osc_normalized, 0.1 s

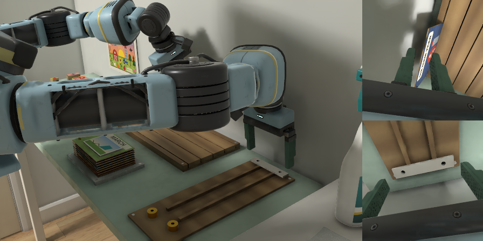R 665 -296 835, 10 0 -99, 0 100 0, 110. L 671 60 928, 39 0 -92, -92 1 -39, 24. Base. Camera 40 -853 1278, 52 76 -39, 81 -58 -5

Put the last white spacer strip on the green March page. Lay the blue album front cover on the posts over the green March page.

[0.003, 0.000, -0.028, 0.000, 0.000, 0.000, -1.00, 0.006, 0.002, -0.037, 0.000, 0.000, 0.000, 0.56, 0.000, 0.000, 0.000]
